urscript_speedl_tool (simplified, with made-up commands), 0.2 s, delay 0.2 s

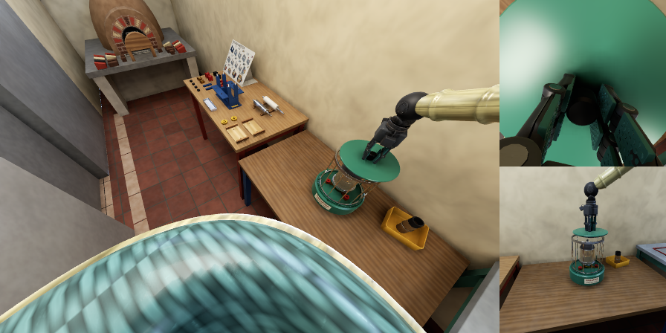R 519 536 468, 0 100 -1, 85 -1 -53, 29. Base. Camera 1620, 0 80 61, 100 0 0

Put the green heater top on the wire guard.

speedl(in_tool([0.003, -0.003, -0.001, 0.00, 0.00, 0.00]), a=5)
rq_move(208)
set_base([0.000, 0.000, 0.00])
